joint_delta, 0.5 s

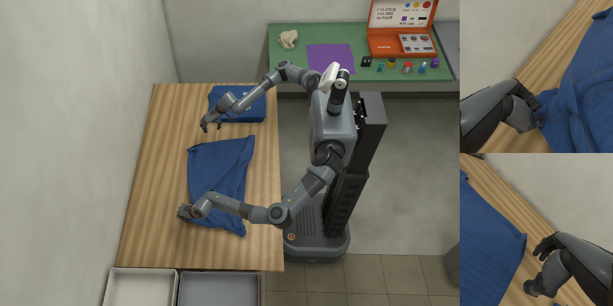R joints 34 61 -50 106 40 -53 44, 621 -227 109, 1 0 -100, 98 20 1, 52, tips 17 12 124, 27 81 124, 6 81 125, -16 81 121. L joints 47 53 -59 74 67 -38 8, 700 281 51, 0 0 -100, -92 39 0, 2, tips 16 -35 124, 24 -54 125, 6 -53 125, -13 -47 121. Torso joints 697. Base. Camera 381 1107 1758, 7 -58 -81, -100 -5 -5

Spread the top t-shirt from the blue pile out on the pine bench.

R500500500500500500500499t500500500i500500500m500501500r500501500 L522495497425581507414498t504468486i499517492m500511495r500500500 B500500500
